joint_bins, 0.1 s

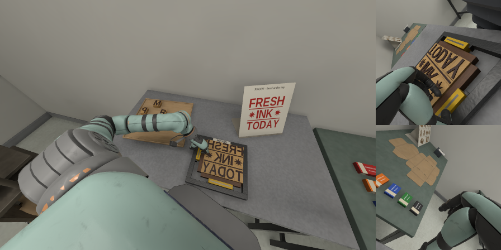R joints 120 92 -119 119 -141 116 -94, 398 -423 1166, 0 0 -100, 16 -99 0, 53, tips 12 -5 105, 13 84 105, 5 36 62. L joints 17 57 -38 125 86 -69 -5, 317 163 924, 0 0 -100, -27 96 0, 17, tips 14 -13 91, 16 -49 92, 5 -37 62. Torso joints 348. Base. Head 35 50. Camera 73 44 1472, 49 37 -78, 58 -81 -2

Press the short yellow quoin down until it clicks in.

128 128 128 128 128 128 128 169 128 128 128 128 128 128 128 128 128 127 128 129 128 126 129 131 48 128 128 128 128 129 128 128 128 128 128 128 128 128 128 128
